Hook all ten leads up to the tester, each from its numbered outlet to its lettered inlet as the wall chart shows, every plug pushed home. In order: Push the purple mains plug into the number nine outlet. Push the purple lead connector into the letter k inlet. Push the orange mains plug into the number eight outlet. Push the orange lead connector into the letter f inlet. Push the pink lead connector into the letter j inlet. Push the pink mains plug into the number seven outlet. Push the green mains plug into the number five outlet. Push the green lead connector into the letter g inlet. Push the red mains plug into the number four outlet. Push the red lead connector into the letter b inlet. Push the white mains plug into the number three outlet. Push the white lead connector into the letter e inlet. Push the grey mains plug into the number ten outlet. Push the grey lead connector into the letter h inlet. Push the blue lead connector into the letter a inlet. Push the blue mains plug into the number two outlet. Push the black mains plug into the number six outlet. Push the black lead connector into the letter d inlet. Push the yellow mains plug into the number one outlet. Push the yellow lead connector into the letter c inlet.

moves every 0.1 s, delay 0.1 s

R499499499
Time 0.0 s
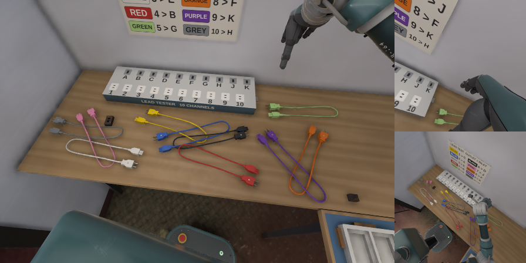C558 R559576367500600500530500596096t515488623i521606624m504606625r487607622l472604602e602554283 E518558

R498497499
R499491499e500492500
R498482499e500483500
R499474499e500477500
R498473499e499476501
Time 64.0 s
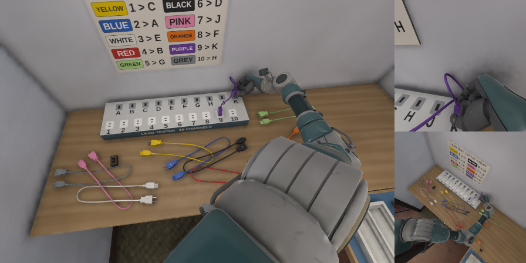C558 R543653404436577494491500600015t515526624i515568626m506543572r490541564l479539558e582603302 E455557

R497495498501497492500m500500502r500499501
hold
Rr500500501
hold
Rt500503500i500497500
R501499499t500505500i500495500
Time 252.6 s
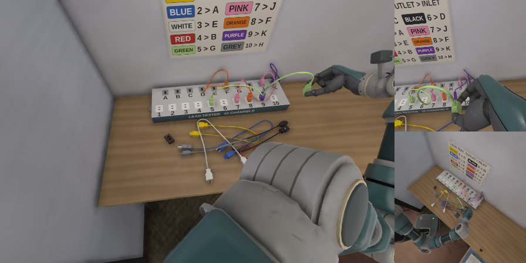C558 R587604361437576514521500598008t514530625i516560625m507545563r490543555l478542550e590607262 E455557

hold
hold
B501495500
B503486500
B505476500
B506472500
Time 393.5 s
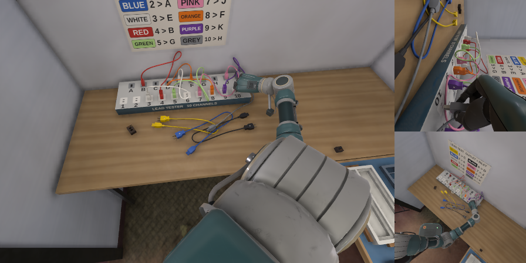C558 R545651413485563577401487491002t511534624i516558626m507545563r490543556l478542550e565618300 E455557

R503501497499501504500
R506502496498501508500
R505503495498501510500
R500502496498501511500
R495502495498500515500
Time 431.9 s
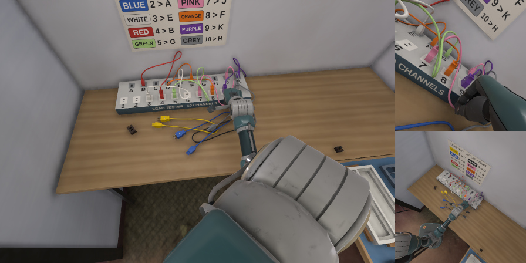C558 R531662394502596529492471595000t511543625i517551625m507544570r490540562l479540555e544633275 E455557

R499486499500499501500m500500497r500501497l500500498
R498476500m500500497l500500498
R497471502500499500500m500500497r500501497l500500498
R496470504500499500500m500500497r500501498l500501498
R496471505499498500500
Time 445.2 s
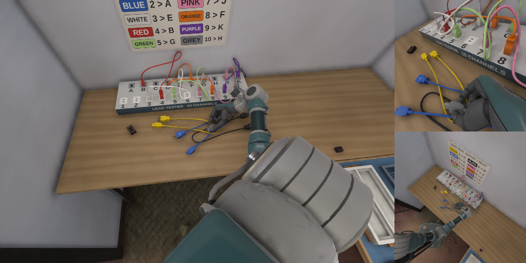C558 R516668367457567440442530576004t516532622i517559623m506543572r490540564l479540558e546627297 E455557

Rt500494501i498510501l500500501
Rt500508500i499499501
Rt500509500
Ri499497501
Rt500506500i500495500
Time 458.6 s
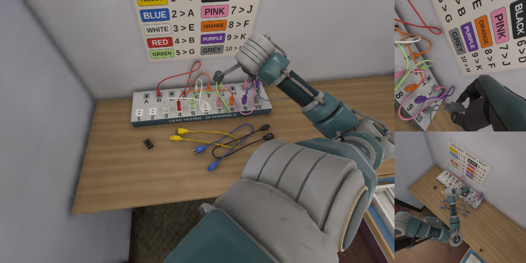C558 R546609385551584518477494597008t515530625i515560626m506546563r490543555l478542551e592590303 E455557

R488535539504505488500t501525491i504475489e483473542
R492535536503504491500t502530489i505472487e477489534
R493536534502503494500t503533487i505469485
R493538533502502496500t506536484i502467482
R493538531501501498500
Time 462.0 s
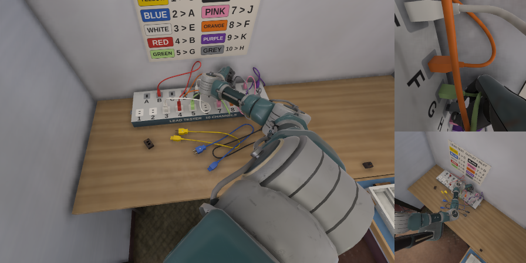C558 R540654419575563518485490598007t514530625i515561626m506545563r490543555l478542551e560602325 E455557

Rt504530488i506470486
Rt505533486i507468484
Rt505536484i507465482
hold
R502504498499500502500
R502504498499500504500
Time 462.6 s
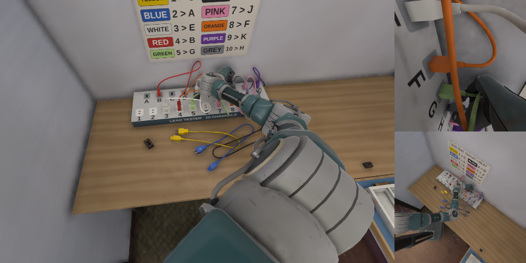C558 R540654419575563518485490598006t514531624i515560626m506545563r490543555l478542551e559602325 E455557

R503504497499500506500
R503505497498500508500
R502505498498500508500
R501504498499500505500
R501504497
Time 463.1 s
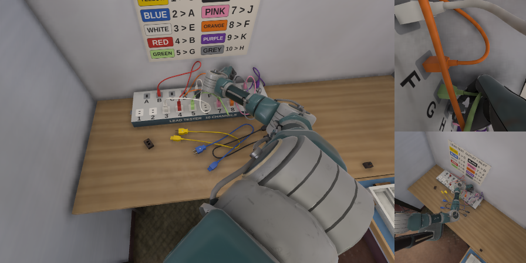C558 R540654419568571517486490599006t513531624i515560626m506545563r490543555l478542551e562601324 E455557

hold
hold
R501506498t506539482i508461479
R501508497t507541479i509459476
R501510497t507542479
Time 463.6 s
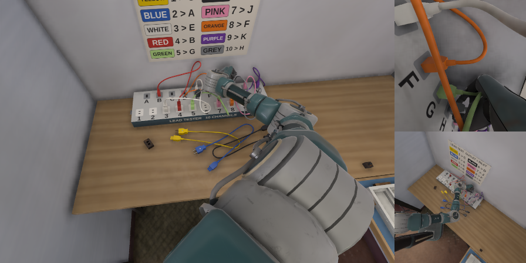C558 R540655419567572517487490599006t513532624i515561626m506545563r490543555l478542551e563601324 E455557

R502512497t508541479i509457475
R502512496t509539480i510456474
R502511494t509539480i510456475
R502511493
R502510493
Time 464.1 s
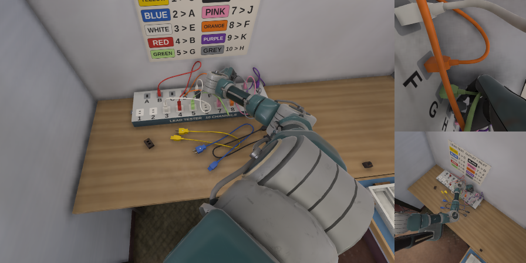C558 R540655419567572517487489598004t511536623i515564627m506545563r490543555l478542551e563601325 E455557

hold
R502509494
hold
hold
R501502497499500500500t509533482i510452474
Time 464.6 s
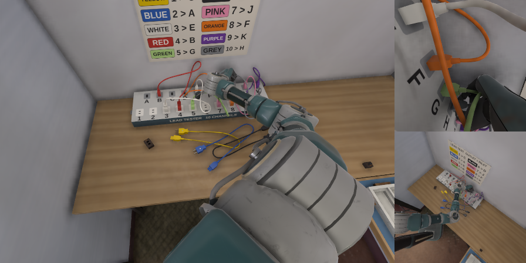C558 R540656418567572518486488598002t510539622i514567627m506545563r490543555l478542551e564601323 E455557

R501496498500500500500t508524489i507461483m500500502r500499502l500499501
R501496499t505504498i503482494m500499504r500497506l501498505
R501496498500500501500t504491501i500498498m500499509r500499507l501498508
R501494498497500505500t503490501i499501498m500499506r500498508
R502491499495499510500t502492501i500503499e511488503
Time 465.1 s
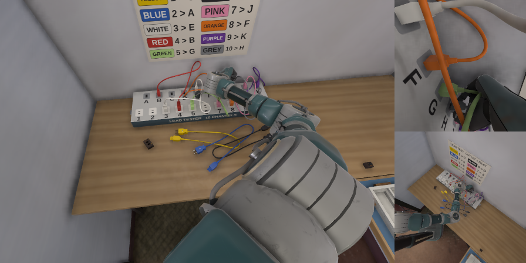C558 R540655417566573518486488598006t514533623i515564626m507544567r490541560l479540555e564601322 E455557

R503489500493499513500i500503500m500500502l500500502
R503489500493499513500t500499500i500501500m500500502
R502490501493499513500m500500502r500500501
R502491501494499512500i500499500m500500502
R502493500496499508500m500500502
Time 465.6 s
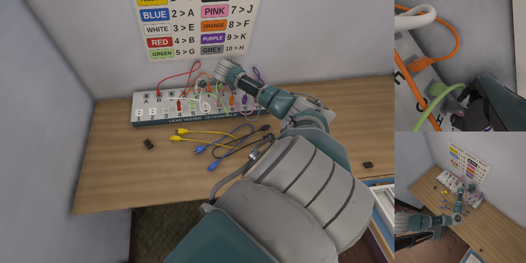C558 R541651418550586509486497599014t515526624i515567625m507543572r490540566l478539559e570594324 E455557

hold
R499499498500500501500
hold
Rt500502500i500499500
R501499498t500504500i500497500
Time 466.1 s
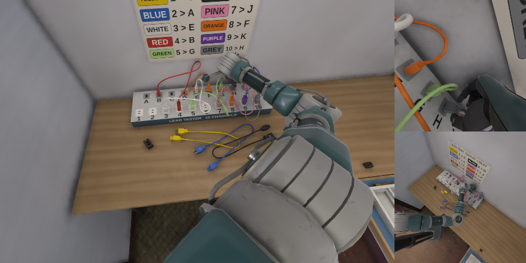C558 R541650418544590506486500599013t515526624i515567625m507543574r490540566l478539559e572593324 E455557

R501500497
R500500497t500503500i500496500
R500500497t499503500i500496500
R500502497
R500504497t499503500i500496500
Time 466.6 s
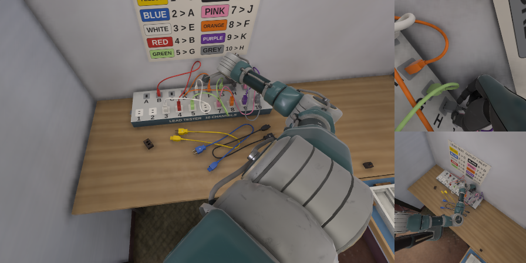C558 R541650417544590506486500599006t515531624i515562625m507543574r490540566l478539559e572593323 E455557

R500506497t500503500i500498500
R500507496t500503500i500501500
R500508496t501506498i501492497r500500499
R500510496t503522491i504475490m500500497r500500497l501500498
R501510496t506536482i508462480
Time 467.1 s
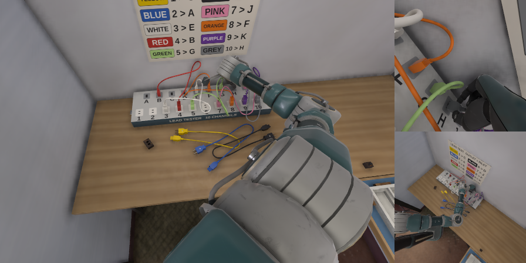C558 R541652417544590507486499599005t514533624i515563625m507543574r490540566l478539559e572594323 E455557

R501511495t506539480i508460478m500500497r500500497l501500497
R501514495m500500497r500500497
R501516494m500500497r500500497l500500498
R501516493m500500497r500500497l500500498
R502515491m500500497r500500497l500500498
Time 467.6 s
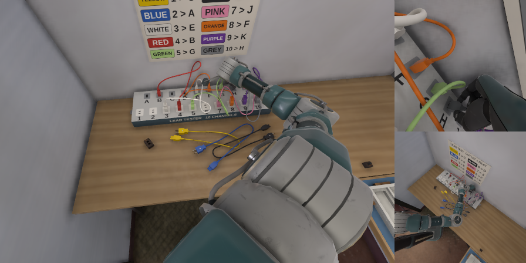C558 R541653418544590508486498599003t512536623i515563625m507544569r490540561l479539556e572595324 E455557

R502515490
R502515490t508534482i509457477m500500497r500501497l500501498
hold
R502514492m500500497l500501498
R502514492
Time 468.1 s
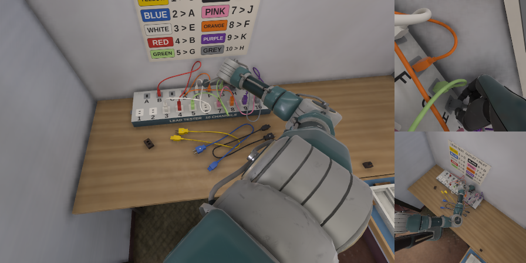C558 R541653416543590509486497599001t512540622i515568626m507544565r490541558l479540553e573595323 E455557

Rm500501498r499501499l500501498
hold
R502514493
R502517493r500501499
R502520493
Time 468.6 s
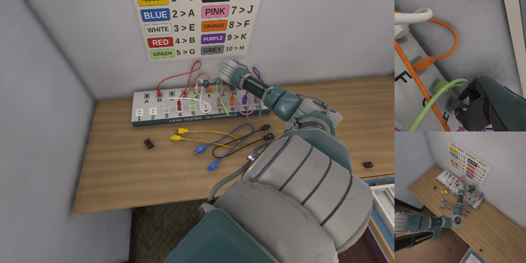C558 R541653416543590509486497599001t512540622i514568626m507545563r490542557l478542551e573595322 E455557

R502523493
R502526493
R502524492
R502520489t509527485
R502520490
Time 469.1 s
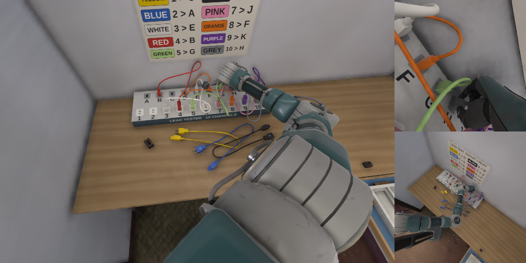C558 R541655417544590510486496599000t510544620i514572626m507545563r490543556l478542551e572596323 E455557

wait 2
R502513494498500500500t509524487i510450477
R501506497500500500500t508513494i507461486m500500503r500499502l500499501
R501501501t506492503i503483497m499499506r500499504l500499503
R500498503t505479504i501499499m499497509r500498505l500499506
R500498501t504479504i500503499m500499505r500499505l501499505
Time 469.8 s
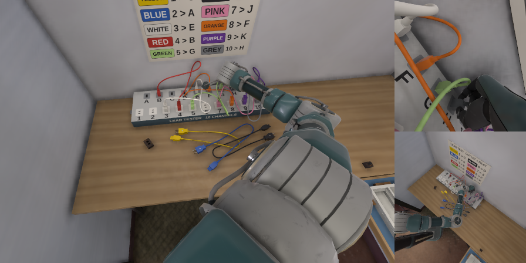C558 R541655417543589511485495599001t511541621i515569626m507544565r490542557l478541552e572596322 E455557

Rt503480502i500505499m500500502r500499505
Rt501492501m500500502r500499504l500500502
Rt500499500i500501500m500501504r500500505l500500502
Rt499503500r500500506
Rr500500507
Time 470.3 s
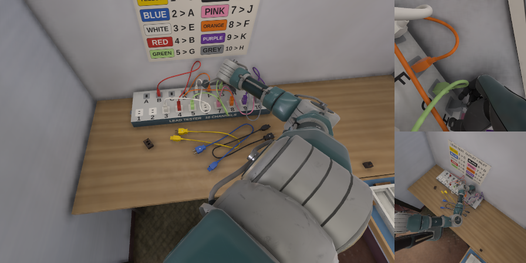C558 R541654417544589510486496599024t516519624i515573625m506542572r490540563l478540558e572595322 E455557

Rl501500501
Rl501499501
hold
hold
R494486495500500502500t500496500i500504500
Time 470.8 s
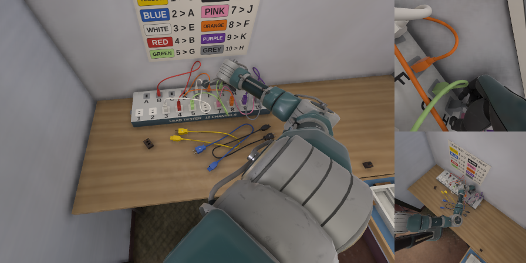C558 R541654417544589510486496599022t515521624i515573625m506544574r490539569l479539559e572595322 E455557

R490471489499500504500t500493500i500506500e512485501
R491458480499499507500r499501499
R495455469499499509500r500501497
R498454460499499509500
R501455455499500507500r500500498e529488475
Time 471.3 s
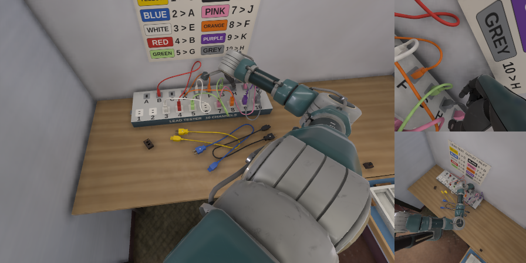C558 R537640409535593509485496599031t515515624i515579625m506544574r490540569l479539559e581587320 E455557

R503454455499500504500r500500498
R505452459499500502500
R504447466
R504443472
R503439476
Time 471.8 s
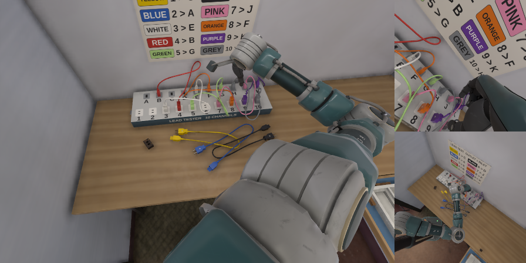C558 R538616390528596509485495599032t515514624i515579625m506544574r490541566l479539559e591585309 E455557

R503442478e500490507
R502461485
hold
hold
hold
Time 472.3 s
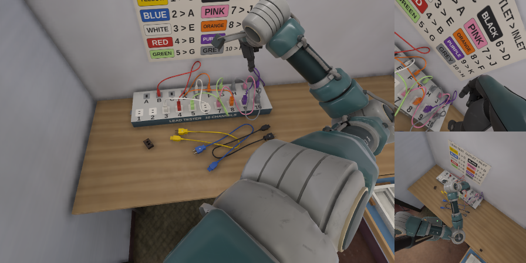C558 R540594381528596508485496599032t515514624i515579625m506544574r490541566l479539559e592582310 E455557

hold
hold
B497500500
B487498500
B474497500
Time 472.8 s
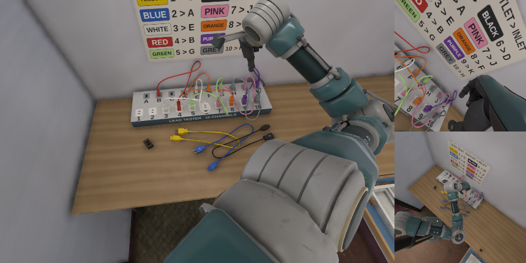C558 R540594381528596508486496599032t515514624i515579625m506544574r490541566l479539559e592582310 E455557

B461495501
B451494500
B445492500
B443492500
B445493501
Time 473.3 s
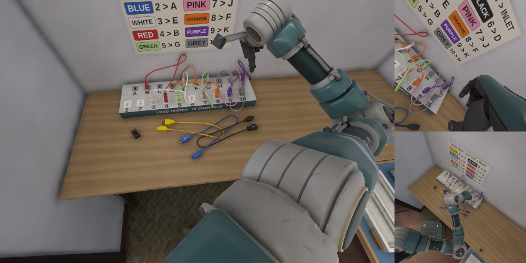C558 R540594381528596508486496599032t515514624i515579625m506544574r490541566l479539559e589583312 E455557

B450494501
B459495501
B471496500
B485498500
hold
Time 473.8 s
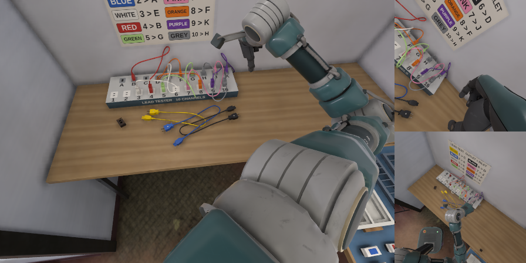C558 R539594382528596508486496599032t515514624i515579625m506544574r490541566l479539559e590582312 E455557

hold
hold
hold
hold
hold
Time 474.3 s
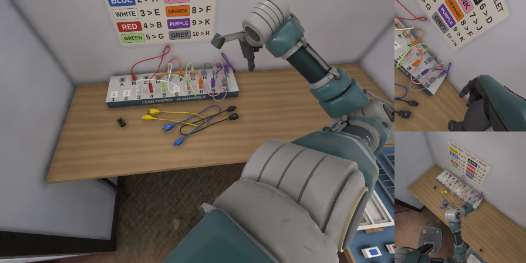C558 R540594381528596508486496599032t515514624i515579625m506544574r490541566l479539559e592582310 E455557

hold
hold
hold
R486515492498495509500
R472532486496490517500
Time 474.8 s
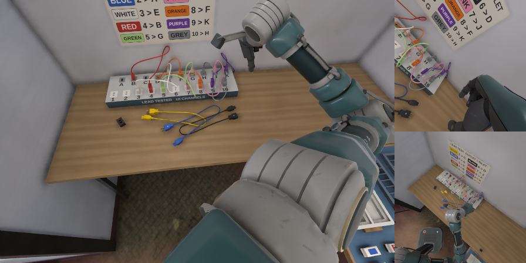C558 R539594381527596508485496599032t515514624i515579625m506544574r490541566l479539559e592582310 E455557

R465541483495488522500
R465540484494488522500
R465541484493488522500
R465543485492487521500e492527475
R466544486492487520500
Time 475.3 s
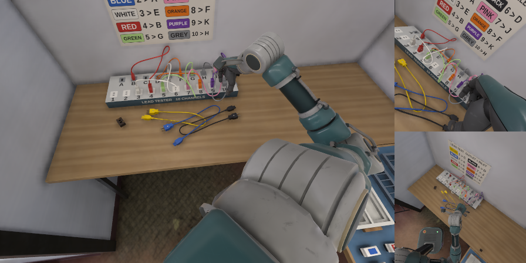C558 R520616373489599498465499594032t515514624i515579625m506544574r490541566l479539559e589598299 E455557

R467544487491488520500
R466545487490488519500
R466546487490488519500
R467547487489489518500
R467548488488489517500
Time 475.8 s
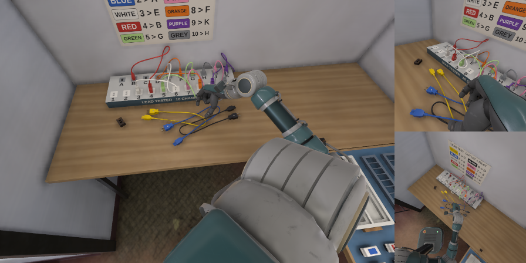C558 R502639365460588475446500584032t515514624i515579625m506544574r490541566l479539559e582610291 E455557

R467548488488488516500
R469545489489489515500
R481528492493494510500
R493510496
R500500498500500500500
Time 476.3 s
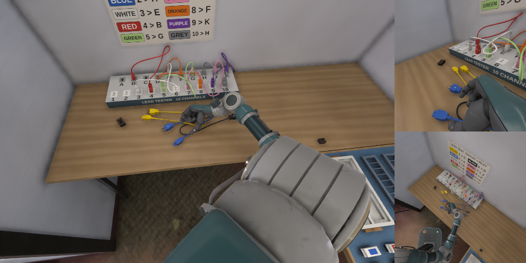C558 R488658358447570452433500574032t515514624i515579625m506544574r490541566l479539559e569620292 E455557

R501499499
R499500498t500503500i500498500
R494507492502500498500t500509500i500492500
R488514484503499497500t500504500i500496500
R485518480503499497500t501517497i502484497m500500498r500500498l500501498
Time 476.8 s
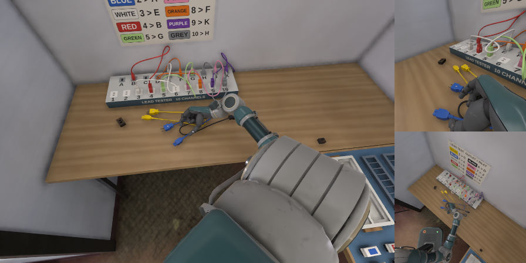C558 R487661357449572453433500574025t515519624i515575625m506544574r490541566l479539559e568620291 E455557

R486518481502500498500t500502500i500498500m499500500r500499500l500501500
R489516485501500498500t500503500i500498501l500500501
R491513489501500499500t500505499i500495500m500499500l500500501
R495508495t502523493i503478493m500500497r500501498l500500498
Rt500502500i500497500m501500500r500501500l501500500
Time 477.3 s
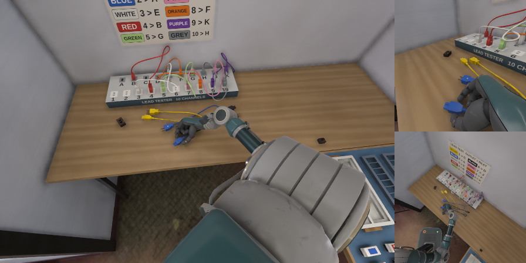C558 R481669349451575455432500574011t515528623i516566625m506543574r490540566l479539559e566623286 E455557

R500499499t499493502i498506502l500500501
Rt499492502i498508502m500500502
hold
Rt500503500i500496500
R499501499499499501500t500506500i500493500
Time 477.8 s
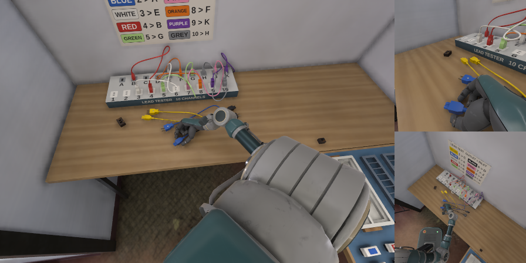C558 R481669349451575455432500574017t515525624i515570626m506543574r490541566l478539560e566623286 E455557

R498501499498498502500
Rt500505500i501493500
Rt499505500i501493500
R499500499t500505499i501493498
Rt500516495i502484494m500500498r500500498l501500498
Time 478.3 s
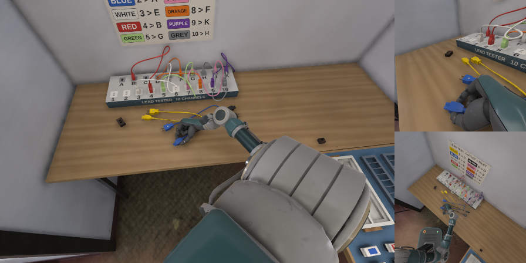C558 R480669349451573453431500572008t516529625i516562627m506543574r490541566l478539560e565623287 E455557

Rt502526490i505475489m500500497r500500497
Rt502529488i505473488l501500497
R499498499t501521492i504481492m500500497r500500497l501500497
R499485499t500515495i502486495m500500497r500500497
R499468499500499501500m500500497l500500498
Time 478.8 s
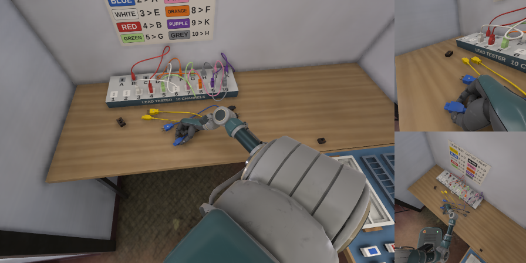C558 R480669349451573453431500572006t516531624i516561626m506544571r490540562l479539556e565623287 E455557

R498454500500496501500m500500497r500500497l500500498
R495448500499494501500t502516495i503483494m500500497l500500498e507490518
R493443501499493500500t502520493i503480492m500500497r500501497l500501498e505489523
R493440501500492500500t503523491i504477490m500500497l500501498
R495438502503491498500t503526490i505474488m500500497r499501498l500501498
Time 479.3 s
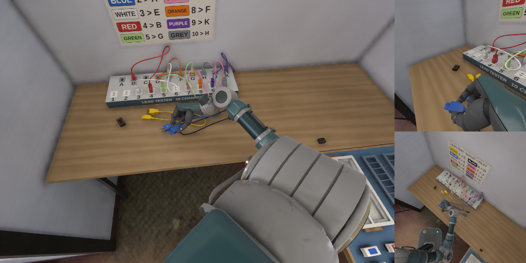C558 R478644350454572448425500567007t515531624i515561626m506544566r491541558l479540553e569619294 E455557

R497438502505491497500t504529488i506471486r499501498
R499437503509491494500t504532486i507469484m500501498l500501499
R501437503512491492500i506469485r500501499l500501499
R503437503515491490500r500502499
R505437504517491489500
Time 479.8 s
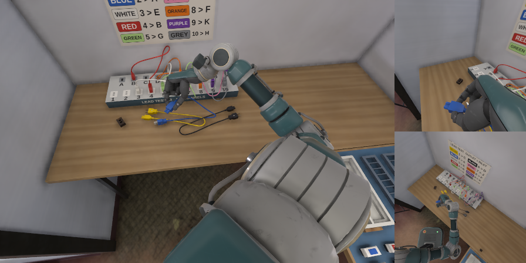C558 R478612352470583454416499554006t516531624i516560625m506545563r490542556l478542551e571606312 E455557

R506437504519491489500
R506438504520491489500
R506438503520491490500
R506438504520491491500e497448525
R506442503519491492500e496456519
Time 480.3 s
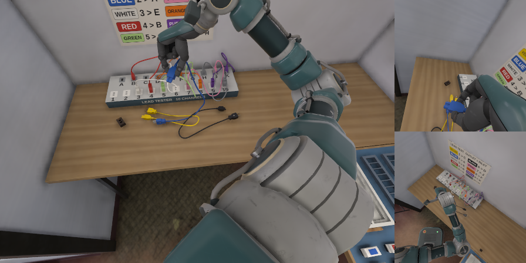C558 R482580357492598483408500539006t516531624i516561626m506545563r490543556l478542551e573580331 E455557

R506446503518492493500e488469517
R506446503519492494500e478481518
R505443504520492494500e470484520
R506441504521492494500
R507439503522491495500e479469513
